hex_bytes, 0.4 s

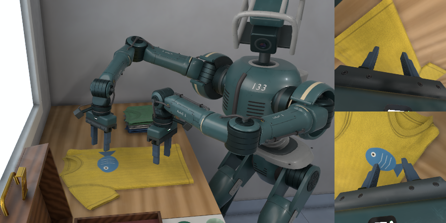R -223 638 1173, -6 100 -4, -76 -2 65, 54. L -5 635 1093, -1 100 0, -55 0 -84, 54. Base. Camera 716, 1 40 92, 100 -2 0

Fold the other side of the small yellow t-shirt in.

A6B7B68907D7843B4E8218E86A48597F77FF4AA82E800800800
